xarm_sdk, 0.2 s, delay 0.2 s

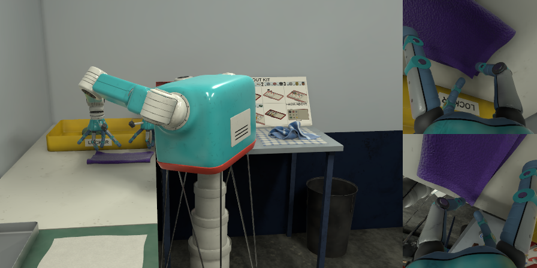R 347 -117 49, -1 1 -100, 26 -97 -1, 26, tips 0 -20 123, 96 0 108, 0 20 124, -96 0 109. L 534 7 51, -1 0 -100, -23 97 1, 31, tips 0 22 123, 96 0 109, 0 -22 123, -96 0 108. Base. Camera -633 1341 573, 43 -86 -26, -89 -45 0
right.set_servo_cartesian([347.0, -116.6, 49.3, -179.2, 0.3, 15.1])
right.set_gripper_position(176)
right.move_thumb(0.0, -19.7, 122.9)
right.move_index(96.0, 0.0, 108.4)
right.move_middle(0.0, 19.9, 123.5)
right.move_ring(-96.0, 0.0, 108.7)
left.set_servo_cartesian([534.1, 6.9, 51.2, 179.6, -0.7, -166.8])
left.set_gripper_position(208)
left.move_thumb(0.0, 22.5, 122.9)
left.move_index(95.8, 0.0, 109.0)
left.move_middle(0.0, -21.8, 122.8)
left.move_ring(-96.4, 0.0, 108.4)
base.move(0.0, 0.0, 0.0)

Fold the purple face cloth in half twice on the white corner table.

right.set_servo_cartesian([332.5, -183.9, 105.2, -179.3, 0.3, 15.1])
right.set_gripper_position(171)
right.move_thumb(0.0, -19.9, 122.6)
right.move_index(95.8, 0.0, 108.4)
right.move_middle(0.0, 19.4, 123.2)
right.move_ring(-95.9, 0.0, 109.1)
left.set_servo_cartesian([533.6, 18.9, 106.5, 180.1, -0.5, -194.8])
left.set_gripper_position(252)
left.move_thumb(0.0, 25.4, 122.8)
left.move_index(96.8, 0.0, 108.4)
left.move_middle(0.0, -25.4, 122.8)
left.move_ring(-95.7, 0.0, 108.5)
